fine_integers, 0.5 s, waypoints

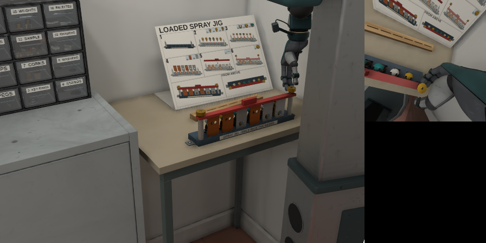R 364 -85 123, -60 9 -80, 79 -12 -60, 39, tips 15 20 125, 25 75 126, 7 74 125. Base. Camera -722 516 551, 89 -20 -42, -23 -97 -2
36354,-8538,12298,-19658,-16926,5676,3919,1505,2020,12471,2488,7450,12555,656,7428,12519,0,0,0

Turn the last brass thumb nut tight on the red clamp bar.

36386,-8138,12280,-24831,-2959,974,2378,1493,2031,12471,2288,6850,12455,658,7016,12414,-1,0,-3
